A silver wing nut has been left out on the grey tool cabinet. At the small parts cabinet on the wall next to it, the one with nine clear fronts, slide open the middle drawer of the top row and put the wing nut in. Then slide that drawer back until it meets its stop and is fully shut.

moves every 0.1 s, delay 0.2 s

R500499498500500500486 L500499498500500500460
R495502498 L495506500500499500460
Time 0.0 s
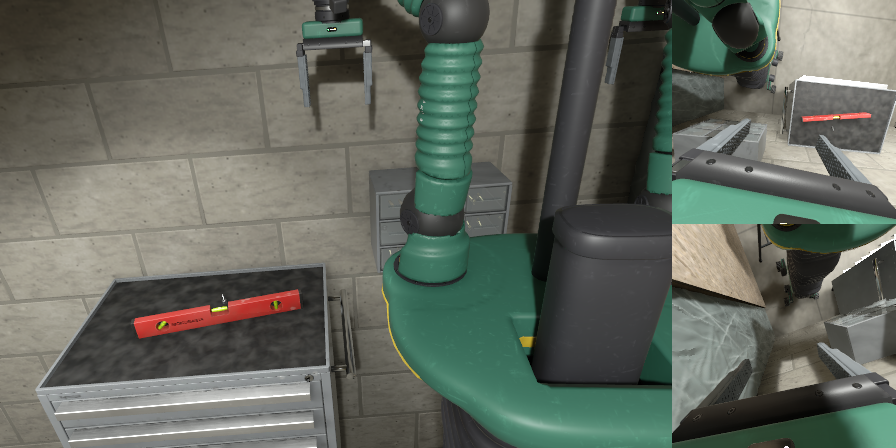C527 R665555508500600500400500507110e640514440 L497550476500600500400500507110e540510417

R487507498501500500500 L487517504501497500460
R477513499502499500500 L478528507502496500460
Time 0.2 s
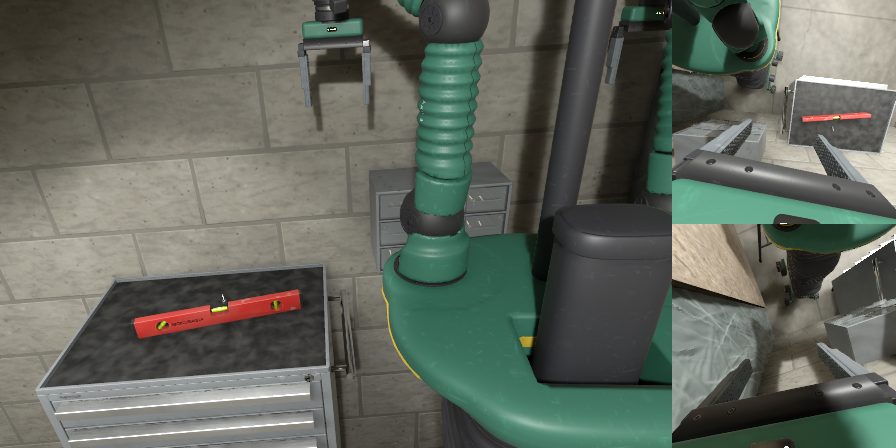C527 R665555508500600500400500507102e640514440 L497550476500600500400500507097e540510417

R468517499503499500500 L472537509502495501469
R463520498503499500500 L468541510502494501500
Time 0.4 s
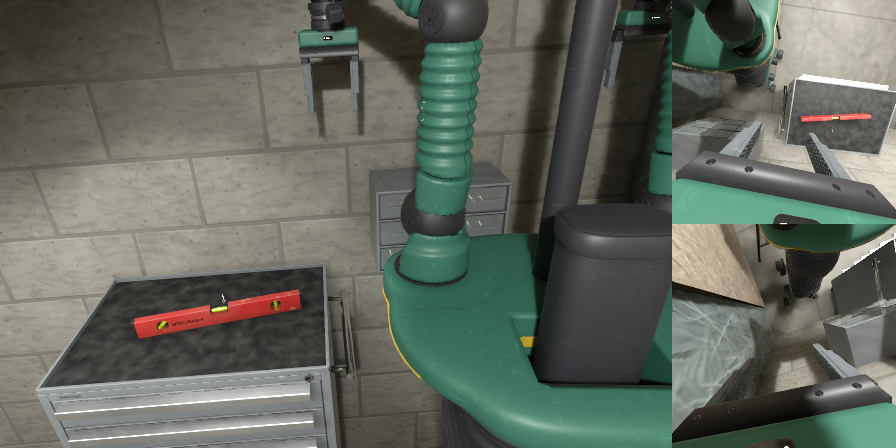C527 R663557508500600500400500507096e639513438 L495554477500600500400500505076e539510418

R462521498503498500500 L467542511503493501500
R463521499503498500500 L467543512503493501500
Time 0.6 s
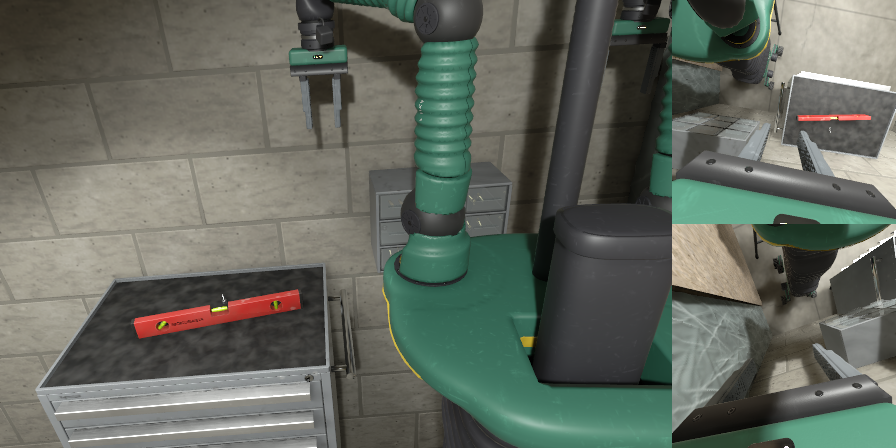C527 R655562508500600503400500506096e638512433 L488564480500600502400500500045e538510419

R463522499503499500500 L468543512503494501500
R464522499503499500500 L469542511503494501500
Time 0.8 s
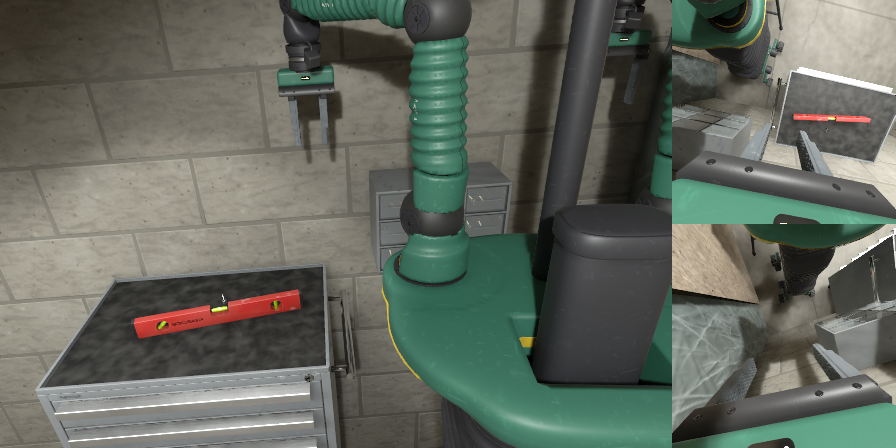C527 R648566508500600504400500505096e636511429 L482571481499600503400500496045e535510422

R464522498503499501500 L469542511503494502500
R464522498503499501500 L469542511503493502500
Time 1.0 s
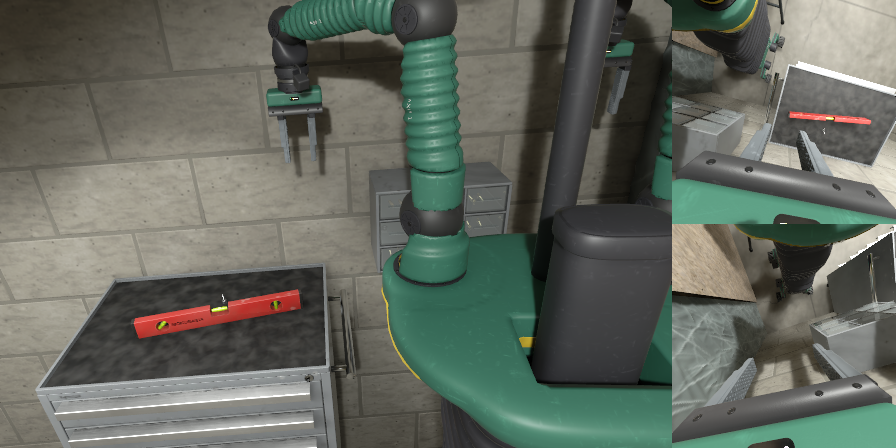C527 R638572508501600507400500504096e635510426 L473583485499600505400500491045e532510427

R464521498503498500500 L469542511503493502500
R464521498503498500500 L468542511503493501500
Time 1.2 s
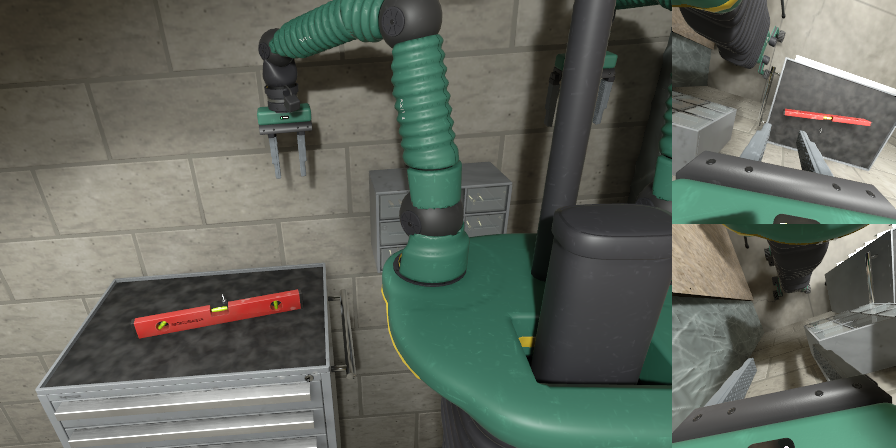C527 R630578508500600509400500504096e634510424 L467593487498600506401499486045e527511432

R464522498503499501500 L468542511503494501500
R464522498503499501500 L468542512503494502500
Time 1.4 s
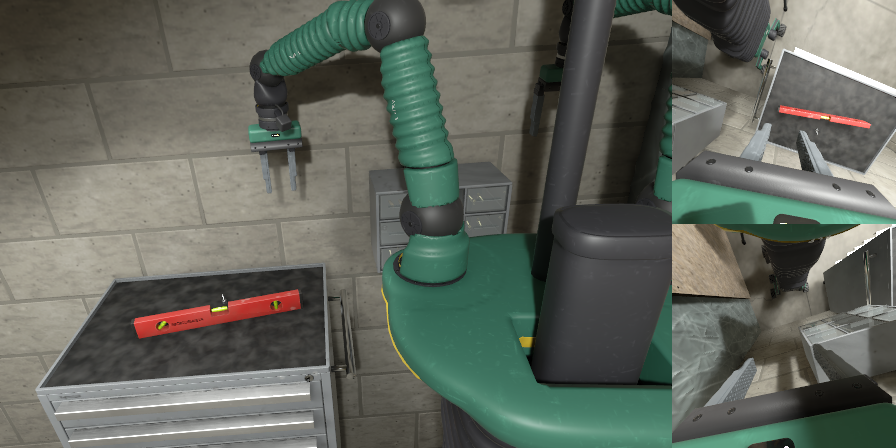C527 R622582507501599511400501502096e634510423 L460602490498600507402499481045e522512437

R465522498503498501500 L469542512503493502500
R465522498503498501500 L470542511503493502500
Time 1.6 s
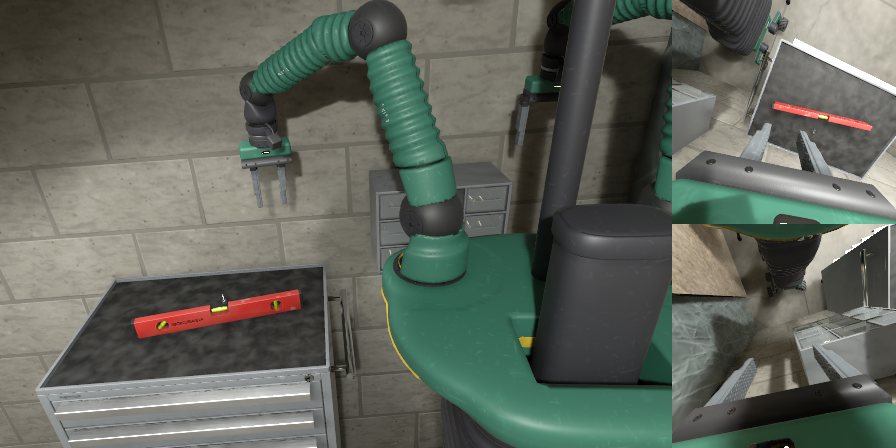C527 R616586507500599512400500502096e633510423 L454609492498600508403499478045e516515443

R465522498503499500500 L469542511504494502500
R465522499503499500500 L469542512504494502500
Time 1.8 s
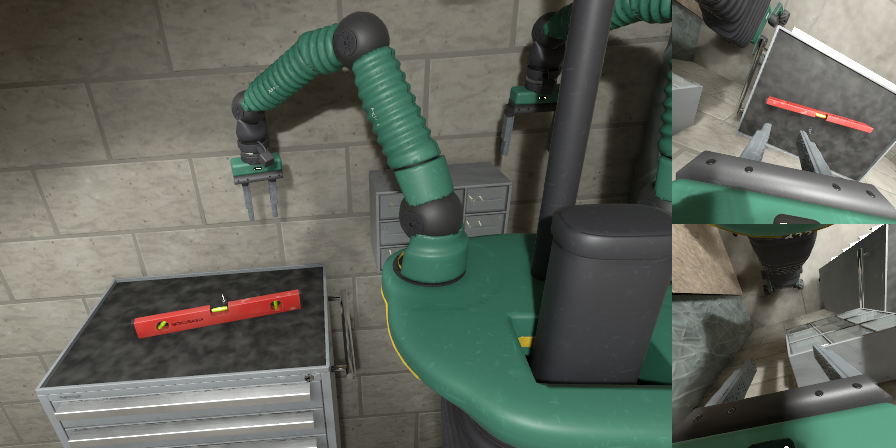C527 R608592507500599514400500500096e632510424 L447619494496599509404499473045e510519448

R465522499503498501500 L469542512503494501500
R464522498503498501500 L469541512503493501500
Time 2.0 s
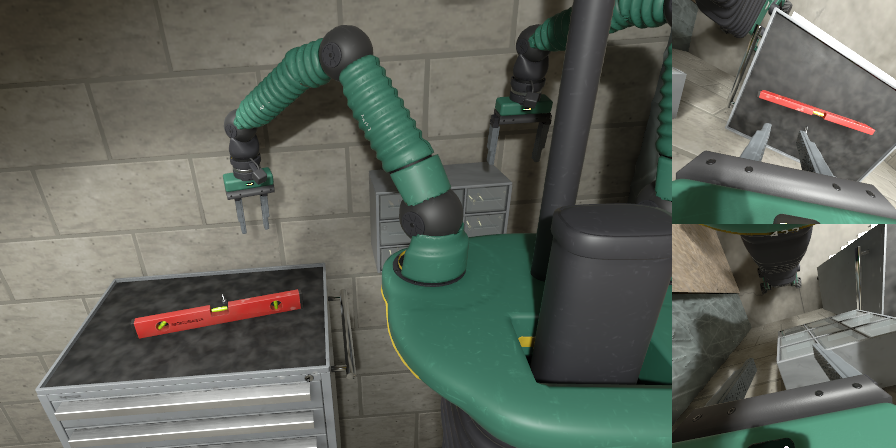C527 R600597507500599516400500500096e631511426 L441629497495599511405499468045e503524453

R464522498503499501500 L469541512503493502500
R465522498503499500500 L469542512503494502500
